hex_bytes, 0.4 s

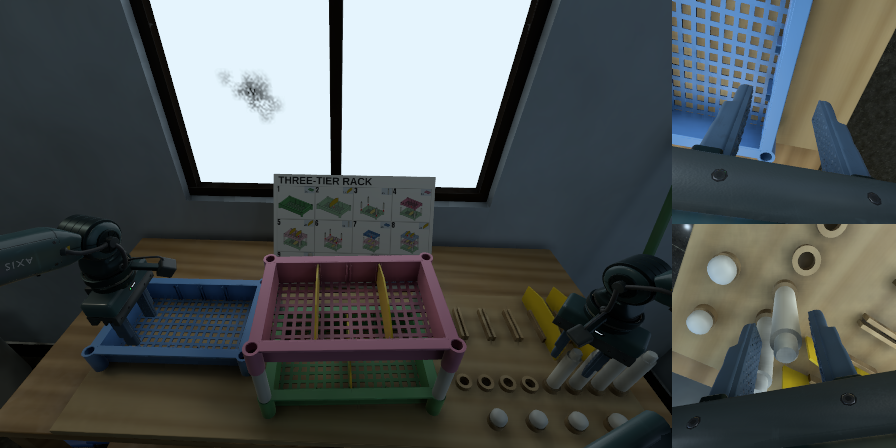R 428 546 322, 0 100 0, -67 0 74, 40. L -360 506 367, -1 100 0, -3 0 -100, 50. Base. Head -22 37. Camera 665, 0 60 80, 100 0 0

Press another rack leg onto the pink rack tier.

80880484E800800800FFF8008008008008008008B2800800800800800
